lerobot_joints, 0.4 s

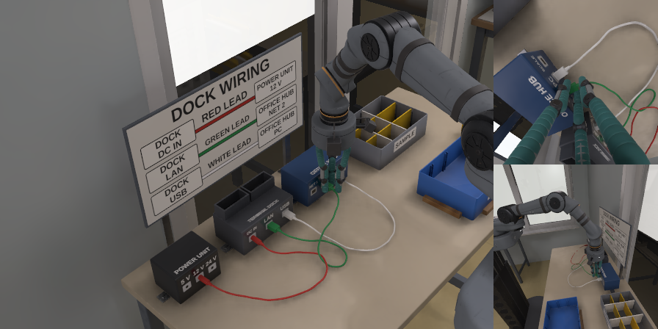R joints 22 -2 73 69 -11 43 -128, 634 -215 49, 1 0 -100, -99 -12 -1, 21. Torso joints 882. Base. Camera -48 754 1039, 56 -56 -61, -74 -67 -7
{"j1.pos": 22.1, "j2.pos": -2.1, "j3.pos": 73.5, "j4.pos": 69.3, "j5.pos": -10.7, "j6.pos": 42.6, "j7.pos": -128.0, "grip.pos": 16, "t1.pos": 881.6, "forward.pos": 0.0, "left.pos": 0.0, "turn_left.pos": 0.0}

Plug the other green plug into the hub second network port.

{"j1.pos": 22.2, "j2.pos": -2.1, "j3.pos": 73.0, "j4.pos": 70.0, "j5.pos": -11.1, "j6.pos": 42.5, "j7.pos": -127.8, "grip.pos": 27, "t1.pos": 881.6, "forward.pos": 0.0, "left.pos": 0.0, "turn_left.pos": 0.0}
